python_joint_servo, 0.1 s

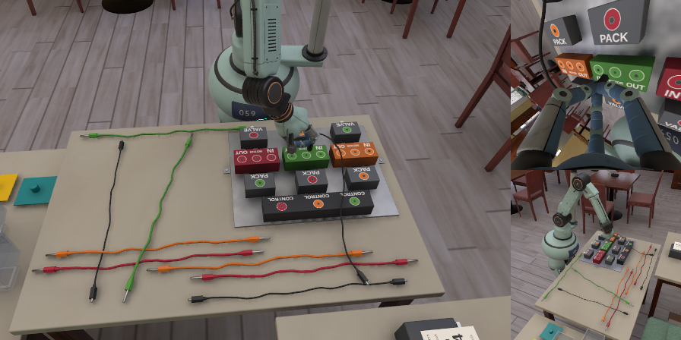R joints -5 19 126 46 48 89, 320 167 129, -20 54 -82, -57 -75 -35, 0, tips 0 -6 146, 7 4 146, -8 6 147. Torso joints 283. Base. Camera 1078 28 884, -65 -1 -76, -3 100 1
arm.servo_j([-0.083, 0.340, 2.199, 0.812, 0.845, 1.546])
arm.gripper.move(0.000)
arm.move_thumb(0.000, -0.006, 0.146)
arm.move_index(0.007, 0.004, 0.146)
arm.move_middle(-0.008, 0.006, 0.147)
torso.move(0.283)
base.move(0.000, 0.000, 0.000)

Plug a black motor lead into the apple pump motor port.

arm.servo_j([-0.087, 0.367, 2.202, 0.827, 0.833, 1.524])
arm.move_thumb(0.000, -0.001, 0.143)
arm.move_index(0.001, 0.000, 0.142)
arm.move_middle(0.000, 0.000, 0.142)
